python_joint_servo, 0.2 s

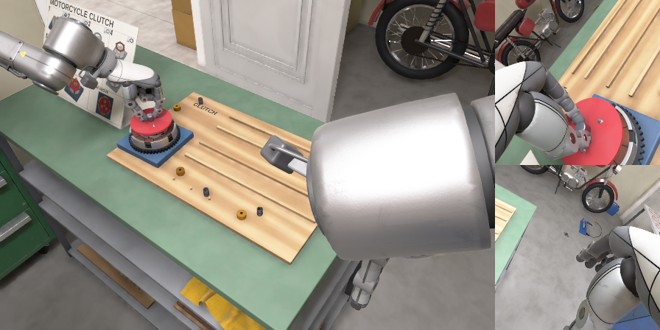R joints 82 93 -57 115 -93 75 -135, 535 -317 304, 0 0 -100, 100 0 0, 104, tips 9 -10 133, 25 112 135, 7 113 135, -11 113 131. L joints 62 89 -78 131 47 -47 63, 574 324 99, 1 0 -100, -97 24 -1, 2, tips 16 -38 134, 17 -64 135, 7 -49 68, -11 -47 60. Torso joints 588. Camera 283 -391 659, 45 55 -71, 76 -65 -2
right.servo_j([1.428, 1.631, -0.998, 2.010, -1.628, 1.303, -2.354])
right.gripper.move(0.104)
right.move_thumb(0.009, -0.010, 0.133)
right.move_index(0.025, 0.112, 0.135)
right.move_middle(0.007, 0.113, 0.135)
right.move_ring(-0.011, 0.113, 0.131)
left.servo_j([1.078, 1.548, -1.363, 2.293, 0.823, -0.817, 1.101])
left.gripper.move(0.002)
left.move_thumb(0.016, -0.038, 0.134)
left.move_index(0.017, -0.064, 0.135)
left.move_middle(0.007, -0.049, 0.068)
left.move_ring(-0.011, -0.047, 0.060)
torso.move(0.588)

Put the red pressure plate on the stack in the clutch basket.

left.servo_j([1.053, 1.536, -1.365, 2.285, 0.789, -0.809, 1.115])
left.gripper.move(0.000)
left.move_thumb(0.019, -0.058, 0.127)
left.move_index(0.020, -0.045, 0.128)
left.move_middle(0.007, -0.048, 0.068)
